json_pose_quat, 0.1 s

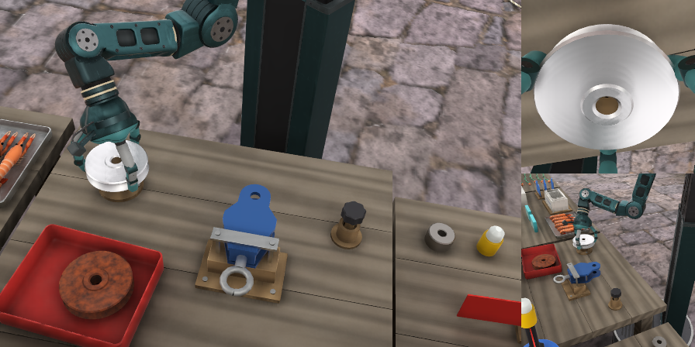R 426 4 63, 0 -1 -100, -20 -98 1, 103, tips 0 -64 153, 50 29 152, -50 29 152. Base. Camera 806 655 823, -54 -42 -73, -67 74 6
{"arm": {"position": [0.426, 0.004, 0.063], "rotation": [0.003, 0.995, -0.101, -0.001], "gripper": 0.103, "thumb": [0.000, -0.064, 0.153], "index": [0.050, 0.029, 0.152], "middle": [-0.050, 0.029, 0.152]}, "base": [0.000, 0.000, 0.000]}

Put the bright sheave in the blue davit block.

{"arm": {"position": [0.426, 0.004, 0.067], "rotation": [0.002, 0.995, -0.101, -0.001], "gripper": 0.088, "thumb": [0.000, -0.029, 0.149], "index": [0.005, 0.002, 0.138], "middle": [-0.004, 0.003, 0.137]}}
